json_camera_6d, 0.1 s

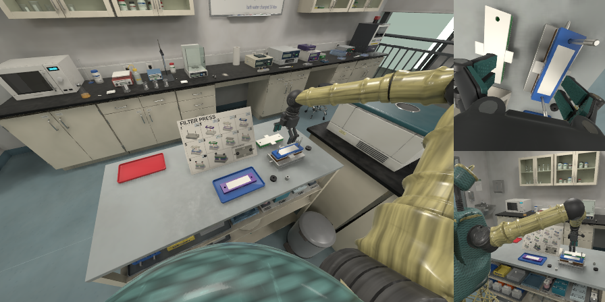R 334 -86 891, 0 71 70, 42 64 -65, 112. Base. Head -14 44. Camera 687, 0 -72 -70
{"arm": {"position": [0.334, -0.086, 0.891], "rotation": [0.907, -0.294, 0.300, 0.420, 0.638, -0.646], "gripper": 0.112}, "base": [0.000, 0.000, 0.000], "head": [-0.241, 0.768]}

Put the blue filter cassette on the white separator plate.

{"arm": {"position": [0.351, -0.082, 0.845], "rotation": [0.908, -0.291, 0.302, 0.420, 0.629, -0.654], "gripper": 0.112}, "base": [0.000, 0.000, 0.000], "head": [-0.241, 0.768]}
